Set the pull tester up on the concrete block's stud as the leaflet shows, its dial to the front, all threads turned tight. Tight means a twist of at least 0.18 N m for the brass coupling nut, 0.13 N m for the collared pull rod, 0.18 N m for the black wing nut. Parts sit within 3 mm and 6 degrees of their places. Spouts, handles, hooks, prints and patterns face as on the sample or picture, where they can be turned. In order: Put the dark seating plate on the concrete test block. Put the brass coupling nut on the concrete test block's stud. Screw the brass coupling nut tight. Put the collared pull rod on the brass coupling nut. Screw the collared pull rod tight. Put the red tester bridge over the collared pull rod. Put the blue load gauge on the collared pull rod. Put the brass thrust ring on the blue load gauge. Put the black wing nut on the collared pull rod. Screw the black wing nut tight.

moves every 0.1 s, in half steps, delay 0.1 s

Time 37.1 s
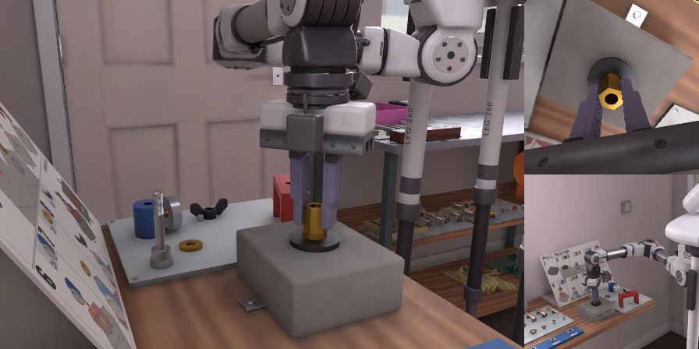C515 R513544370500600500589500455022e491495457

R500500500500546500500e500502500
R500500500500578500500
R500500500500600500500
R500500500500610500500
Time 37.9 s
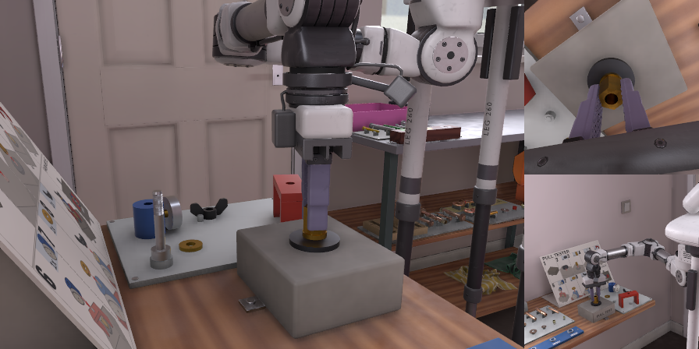C515 R513544370500600500498500400022e491493458

R501500499503614500500
R501500499503614500500
R501500499503614500500
R501500499503614500500
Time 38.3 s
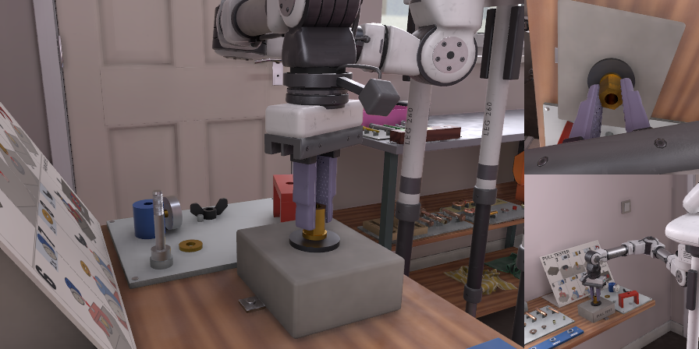C515 R513544370500600499424499434022e491490458

R500500497503614500500
R500500497503616500500e501488499
R499500499503616500500
R499500499501614499500
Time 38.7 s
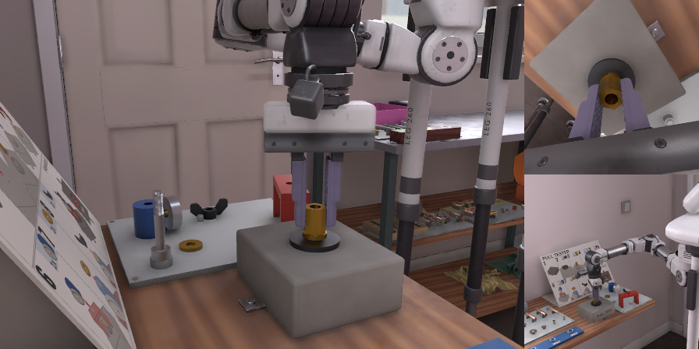C515 R514544370499600499401500512022e492487458

R499500499501614499500
R499500499501614499500
R499500499501614499500
R499500499501616499500
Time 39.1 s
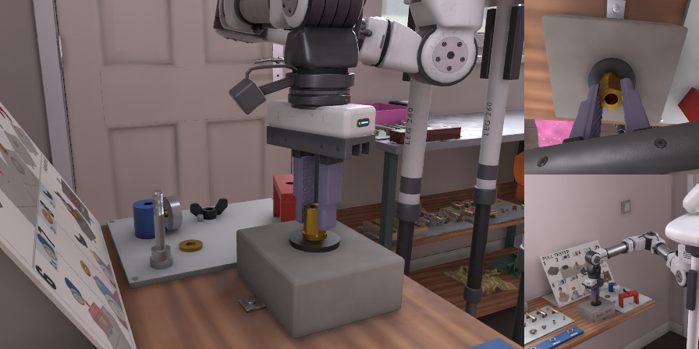C515 R514545370499600499442500581022e493483458

R499500499501616499500e503488497
R497500500501614499500
R497500500501614499500
R497500500501612499500
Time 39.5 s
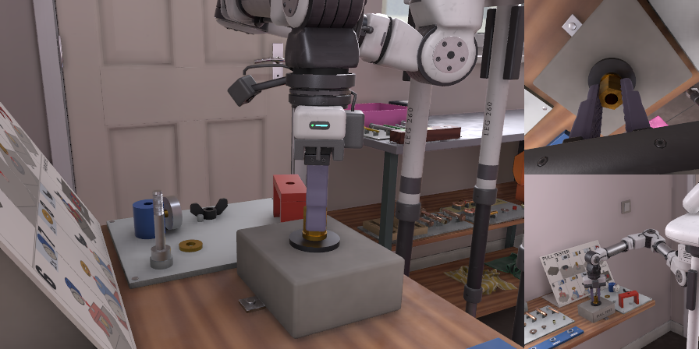C515 R514545369499600499522501598022e494479458

R499500501501602499500
R499500501501580499500
R499500501501542499500
hold
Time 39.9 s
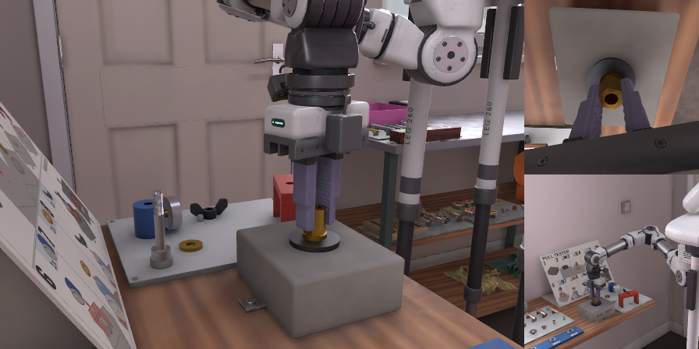C515 R514545369499600500580501559022e495474457

hold
R499500501500500497510
hold
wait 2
R499500501
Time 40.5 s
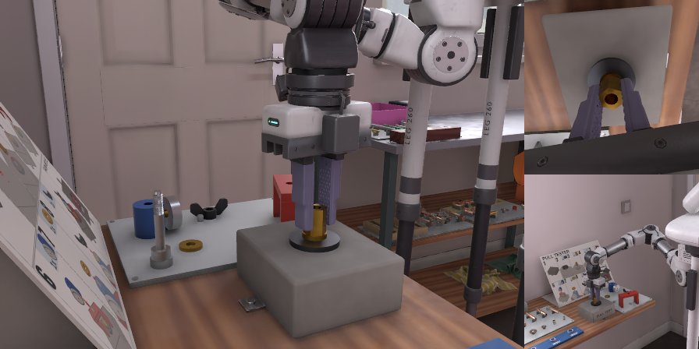C515 R514545369499600500584501555026e495473457

hold
R500500500500498500500
R500500500500470500500
R500500500500436500500
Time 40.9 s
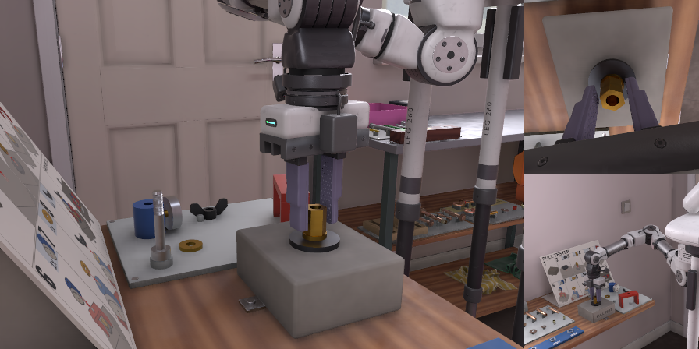C515 R513545370500600500584500555032e495474458

R500500500500408500500
R500500500500394500500
R500500500500388500500
R500500500499386499500
